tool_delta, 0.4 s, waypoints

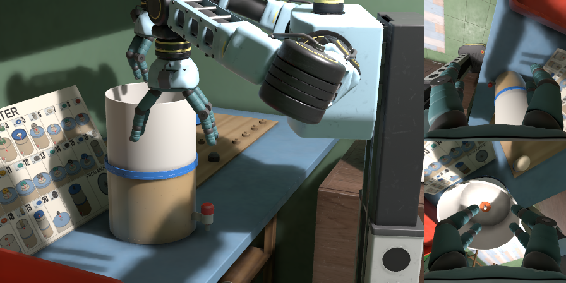R -117 303 1389, 0 100 0, 80 0 60, 51, tips 19 -34 131, 19 34 131, -19 34 131, -19 -34 131. L -63 344 1090, 0 100 0, -99 0 13, 112, tips 18 66 131, 19 -66 131, -19 -66 131, -19 66 131. Base. Camera 640, 0 31 95, 100 -1 0

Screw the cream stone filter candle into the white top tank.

R537539497500500443501t500500500i500500500m500500500r500500500 L500500500500500500500i500500500m500500500r500500500 B500500500
